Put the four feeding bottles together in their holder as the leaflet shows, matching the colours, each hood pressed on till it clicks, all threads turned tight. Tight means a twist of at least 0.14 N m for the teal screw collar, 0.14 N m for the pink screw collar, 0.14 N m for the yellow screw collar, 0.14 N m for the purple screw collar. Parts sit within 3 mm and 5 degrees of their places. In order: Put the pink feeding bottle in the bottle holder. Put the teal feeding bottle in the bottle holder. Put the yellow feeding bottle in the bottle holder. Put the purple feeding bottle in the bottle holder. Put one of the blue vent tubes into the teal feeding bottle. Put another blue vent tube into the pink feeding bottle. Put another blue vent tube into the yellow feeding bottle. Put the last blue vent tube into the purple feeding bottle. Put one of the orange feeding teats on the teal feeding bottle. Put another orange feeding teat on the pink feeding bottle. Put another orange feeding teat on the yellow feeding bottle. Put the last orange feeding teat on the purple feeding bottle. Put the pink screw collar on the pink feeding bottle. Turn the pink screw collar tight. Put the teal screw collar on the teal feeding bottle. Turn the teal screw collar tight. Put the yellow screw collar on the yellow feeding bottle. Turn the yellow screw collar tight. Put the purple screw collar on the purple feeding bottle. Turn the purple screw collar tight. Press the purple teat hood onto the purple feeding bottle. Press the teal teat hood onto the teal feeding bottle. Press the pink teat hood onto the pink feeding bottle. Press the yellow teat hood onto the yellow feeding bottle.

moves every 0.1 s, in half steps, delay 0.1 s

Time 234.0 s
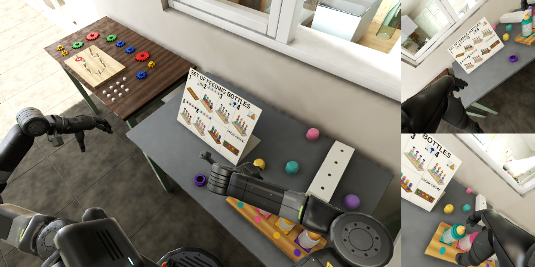C554 R515688335501600499575500566071t515504624i524590625m506590625r490540566l478539559e560626274 L383669374500600500427500431096t515512623i521394624m504394625r487393622l472396602e317653306

R385502572501420501500
R388510569501424501500e458512551
R395528568501428501500e457524553
R406558559501436504500e461542551
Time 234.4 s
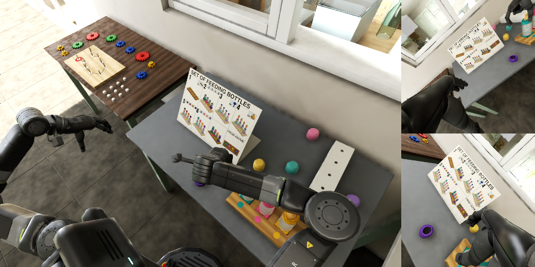C554 R491688349501600499530501595071t515504624i524590625m506590625r490540566l478539559e552629286 L383669374500600500427500431096t515512623i521394624m504394625r487393622l472396602e317653306

R426588548501444504500e467560546
R452616532503452503500e483572531
R478630517501458501500e497578517
R494632506501466501500e504578507
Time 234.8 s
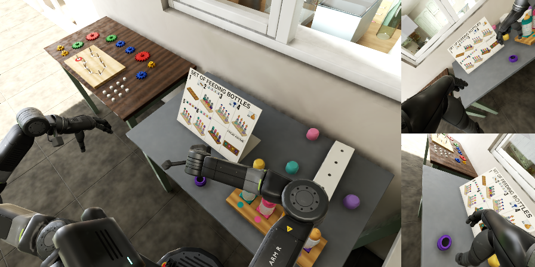C554 R476700359500600499494501600071t515504624i524590625m506590625r490540566l478539559e545639295 L383669374500600500427500431096t515512623i521394624m504394625r487393622l472396602e317653306

R501618501501474501500e503568503
R504594499501482501500e503552500
R503560500501490501500e500530500
R503530497
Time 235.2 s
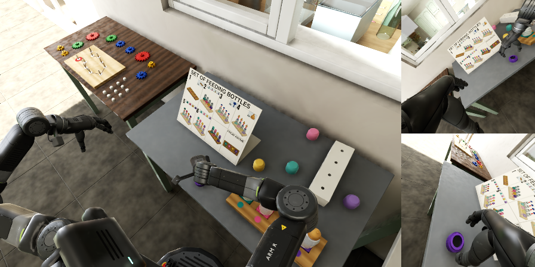C554 R474725361500600499471501596071t515504624i524590625m506590625r490540566l478539559e545653297 L383669374500600500427500431096t515512623i521394624m504394625r487393622l472396602e317653306

R501510499
hold
hold
hold
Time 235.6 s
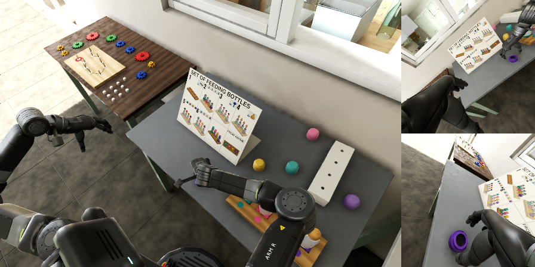C554 R474729361500600500470500595071t515504624i524590625m506590625r490540566l478539559e545656297 L383669374500600500427500431096t515512623i521394624m504394625r487393622l472396602e317653306

hold
R503520497t500505500i500496500m500496500
R503540494i500495500m500495500
R503550494t500505500i500495500m500495500
R500542497t500505500i500495500m500495500
R500526500i500495500m500495500
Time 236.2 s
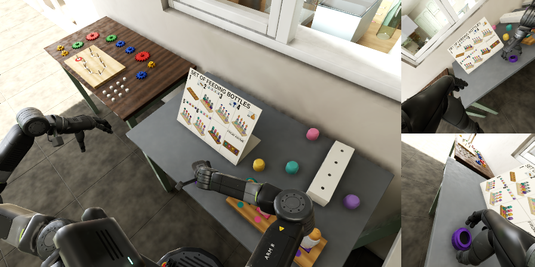C554 R475735360500600500470500595062t515508624i524585625m506585625r490540566l478539559e545660296 L383669374500600500427500431096t515512623i521394624m504394625r487393622l472396602e317653306

Rt500504500i500495500m500495500
Rt500504500i500495500m500495500
R501502499t500504500i500495500m500495500
Rt500504500i500495500m500495500
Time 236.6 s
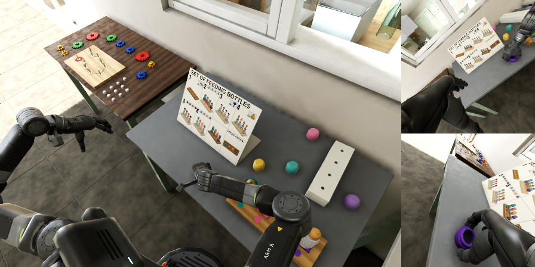C554 R474738360500600500470500595051t515513624i524579625m506579625r490540566l478539559e544662297 L383669374500600500427500431096t515512623i521394624m504394625r487393622l472396602e317653306

Rt500499500i500498500m500498500
Rt500508499i499497499m500497499r500500499
Rt501517498i499494499m500494498r500500497l501500497
Rt501524496i499491498m500491497
Rt501522496i499490498m500490497r500500497
